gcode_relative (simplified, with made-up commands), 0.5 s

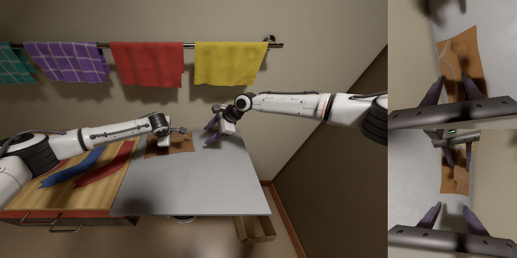R 612 -66 845, 25 44 -86, 96 1 28, 69. L 639 132 798, 55 3 -84, -84 -3 -55, 58. Base. Head 0 42. Camera 154 0 1298, 74 0 -67, 0 -100 0

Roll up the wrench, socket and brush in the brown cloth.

T2 G91 G1 X-18.7 Y0.2 Z18.6 A0.0 B1.4 C-1.0 S83.8
